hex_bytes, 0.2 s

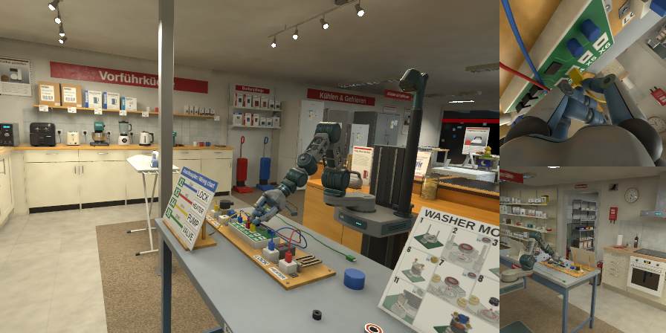R 38 379 1094, -67 63 -39, -55 -78 -31, 0, tips 0 21 129, 11 0 157, 0 -19 96, -9 0 157. Base. Camera 467, 1 15 99, 100 -5 0

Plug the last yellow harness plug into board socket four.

800800800800800800FFF8008008007F2800803800800800800800800800800800
